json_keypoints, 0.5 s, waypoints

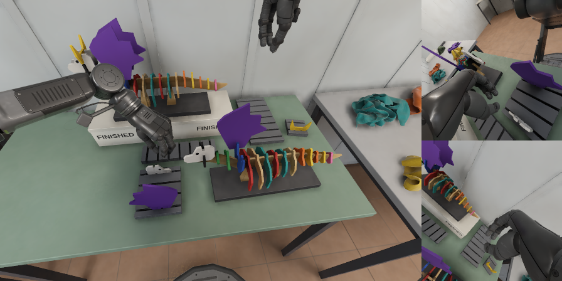R 502 -202 1222, 6 1 -100, 98 18 6, 13, tips 15 33 124, 23 61 126, 6 61 126, -10 41 66, -22 39 60. L 446 85 956, -3 -5 -100, 50 86 -6, 13, tips 15 -33 125, 24 -60 125, 6 -61 125, -10 -40 66, -21 -39 59. Base. Head -8 47. Camera 84 -11 1401, 65 -9 -75, -14 -99 0
{"right": {"points": [494.6, -203.1, 1341.6, 485.5, -205.2, 1220.9, 517.5, -199.5, 1222.7], "thumb": [14.8, 33.4, 124.4], "index": [23.3, 60.9, 126.0], "middle": [6.2, 61.1, 125.6], "ring": [-9.7, 40.7, 65.8], "little": [-21.5, 38.9, 59.6]}, "left": {"points": [450.0, 91.3, 1076.2, 454.1, 98.9, 955.4, 437.7, 70.9, 957.5], "thumb": [14.8, -32.9, 124.7], "index": [23.6, -60.1, 125.3], "middle": [6.1, -60.8, 125.0], "ring": [-9.7, -39.9, 66.1], "little": [-20.9, -39.5, 59.2]}, "base": [0.0, 0.0, 0.000], "head": [-0.138, 0.826]}

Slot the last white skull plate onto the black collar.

{"right": {"points": [494.7, -203.5, 1341.4, 485.8, -205.6, 1220.7, 517.4, -199.9, 1222.5], "thumb": [14.0, 32.7, 124.6], "index": [23.3, 60.8, 126.0], "ring": [-9.8, 40.7, 65.9], "little": [-21.3, 38.9, 59.7]}, "left": {"points": [465.4, 116.5, 1039.0, 473.3, 121.1, 918.2, 443.7, 106.5, 920.3], "thumb": [14.7, -32.9, 124.7], "index": [23.6, -60.2, 125.3], "middle": [6.1, -60.8, 124.9], "ring": [-9.8, -39.8, 66.0], "little": [-20.7, -39.5, 59.3]}, "head": [-0.139, 0.827]}
